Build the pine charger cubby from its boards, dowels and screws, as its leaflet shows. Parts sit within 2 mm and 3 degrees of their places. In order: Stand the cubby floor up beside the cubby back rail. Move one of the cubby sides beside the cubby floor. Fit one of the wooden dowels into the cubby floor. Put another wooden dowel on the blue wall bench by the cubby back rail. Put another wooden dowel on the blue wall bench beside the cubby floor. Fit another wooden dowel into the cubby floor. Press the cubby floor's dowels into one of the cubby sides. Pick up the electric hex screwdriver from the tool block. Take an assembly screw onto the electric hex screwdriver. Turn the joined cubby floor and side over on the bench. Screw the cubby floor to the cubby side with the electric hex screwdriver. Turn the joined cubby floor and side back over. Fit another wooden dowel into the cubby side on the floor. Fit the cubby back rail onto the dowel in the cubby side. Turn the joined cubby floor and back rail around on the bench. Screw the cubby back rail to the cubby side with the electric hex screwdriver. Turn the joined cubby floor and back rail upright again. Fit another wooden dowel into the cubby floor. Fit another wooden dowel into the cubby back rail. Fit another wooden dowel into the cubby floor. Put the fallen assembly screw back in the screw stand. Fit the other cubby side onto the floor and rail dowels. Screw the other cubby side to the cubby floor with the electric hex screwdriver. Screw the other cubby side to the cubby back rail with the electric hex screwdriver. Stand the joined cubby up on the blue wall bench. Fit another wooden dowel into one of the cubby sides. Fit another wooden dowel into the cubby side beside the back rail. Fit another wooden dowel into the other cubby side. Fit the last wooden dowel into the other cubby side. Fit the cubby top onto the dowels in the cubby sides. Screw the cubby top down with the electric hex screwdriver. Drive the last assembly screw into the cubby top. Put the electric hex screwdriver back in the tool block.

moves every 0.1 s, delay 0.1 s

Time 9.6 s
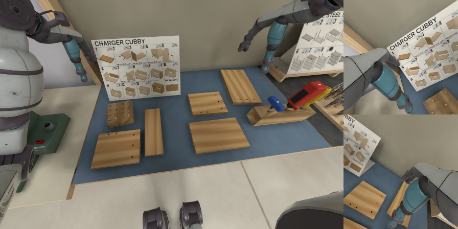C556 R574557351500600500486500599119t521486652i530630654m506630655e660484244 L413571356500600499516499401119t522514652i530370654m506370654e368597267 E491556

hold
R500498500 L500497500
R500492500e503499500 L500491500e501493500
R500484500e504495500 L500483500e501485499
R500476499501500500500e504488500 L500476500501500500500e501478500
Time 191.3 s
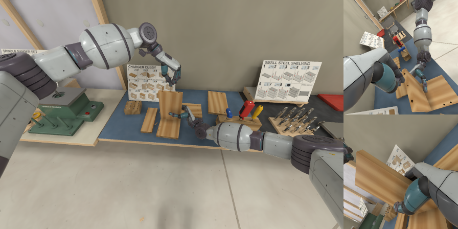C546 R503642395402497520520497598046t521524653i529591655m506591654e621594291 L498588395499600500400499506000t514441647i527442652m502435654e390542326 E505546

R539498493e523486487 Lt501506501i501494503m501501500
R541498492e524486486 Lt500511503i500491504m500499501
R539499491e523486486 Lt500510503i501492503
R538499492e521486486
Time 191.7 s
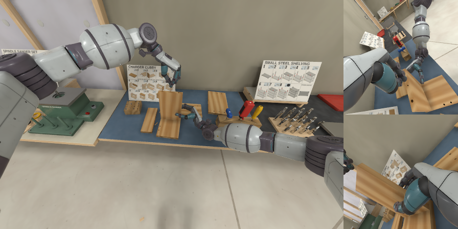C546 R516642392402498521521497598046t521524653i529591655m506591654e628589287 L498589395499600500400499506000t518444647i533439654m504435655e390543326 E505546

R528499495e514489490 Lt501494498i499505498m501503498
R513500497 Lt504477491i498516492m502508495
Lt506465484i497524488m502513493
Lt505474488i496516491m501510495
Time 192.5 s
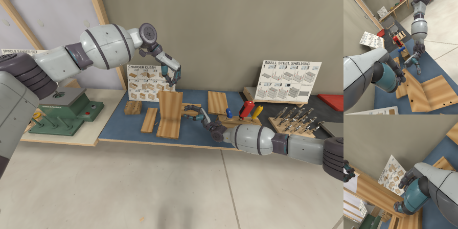C546 R527642389402497521521497598046t521524653i529591655m506591654e634585283 L498589395499600500400499506000t518439647i533444651m503435654e391543326 E505546

Lt499511503i500491504m500499501 E446481
Lt499510503 E414470
Li501494502 E396463
Lt500503501i499499500 E399464
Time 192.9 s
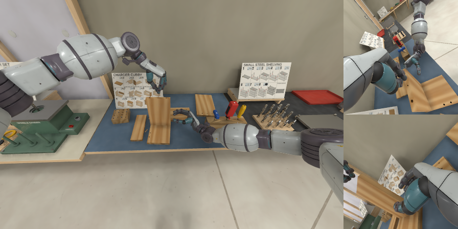C543 R501643391400497504504497600046t521524653i529591655m506591654e624587304 L471590392499600499401499490000t518447649i534436655m504435655e376544306 E495542

Lt502500501i499501500m501501500 E423473
Lt502499501i498501499m501501499
Lt502499501i498502499
Lt502499501m501501499
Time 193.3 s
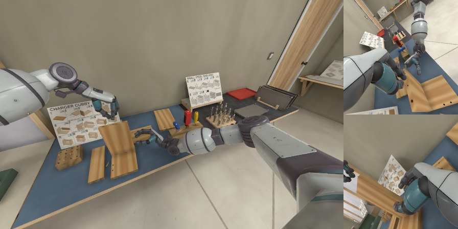C536 R443646381405497469469497595046t521524653i529591655m506591654e589589342 L415593371500600499410499456000t519450650i533436655m505435655e356547257 E475535

hold
Lt501499501
hold
Lt501499500
R502488499502499497500 Lt501499500
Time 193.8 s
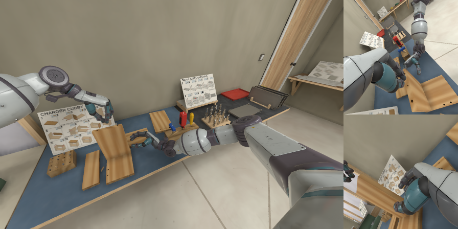C535 R439646379406497466467497594046t521524653i529591655m506591654e586590344 L411593368500600499411499453000t520449652i531436655m506436655e356547254 E473535

R505465496505498492500
R508445494508497488500i501500500e533461502 Lt501499500i499502500
R509440492509497487500e536458500
R509442493509497487500e531461499 Lt501498500
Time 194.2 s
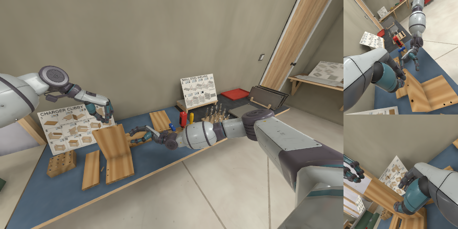C535 R441632378407511464464495593046t521524653i530591655m506591654e594581344 L411593368500600499411499453000t520449652i531436655m506436655e356547254 E473535

R508446494508497487500e527465497
R506451495507497489500e521465498 Li500502499
R505460494506497491500e512463501 L500500501
R503470494505497493500e505459504 Lm500501500
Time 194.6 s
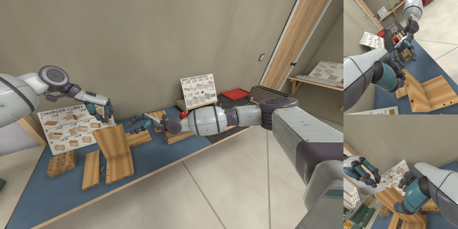C535 R444611375412529463459492591046t521524653i530591655m506591654e605566343 L411593368500600499412499453000t520449652i531436655m506436655e356547254 E473535

R503472496504497493500 Lm500501499
R503474496504498493500
R504473496504498493500
R504473497504498493500
